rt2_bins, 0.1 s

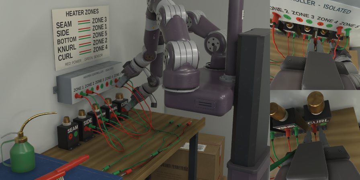R 552 -236 78, 69 3 -72, 5 -100 0, 28. L 505 -88 240, 68 3 -73, 4 -100 -1, 11. Base. Camera -485 1351 680, 52 -82 -26, -85 -53 -1

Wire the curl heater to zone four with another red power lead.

0 118 121 133 128 128 127 180 132 126 127 128 128 128 254 128 128 128
